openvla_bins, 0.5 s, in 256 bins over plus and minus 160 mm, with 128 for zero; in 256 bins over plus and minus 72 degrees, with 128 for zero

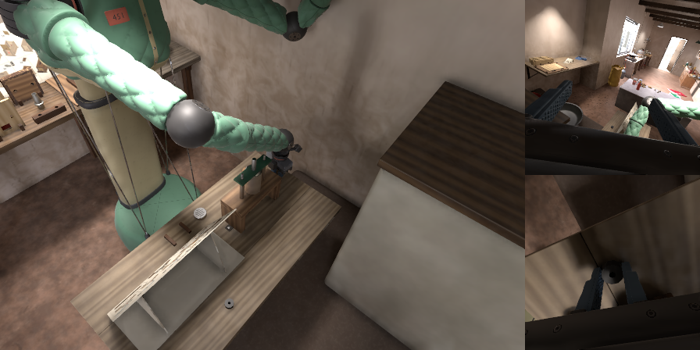R 60 4 1406, -7 65 76, 65 60 -46, 28. L 279 -630 858, -22 78 -59, -97 -20 10, 110. Camera 1084, 6 -65 -76

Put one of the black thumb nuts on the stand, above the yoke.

128 98 83 129 122 121 0 128 128 128 128 128 128 255
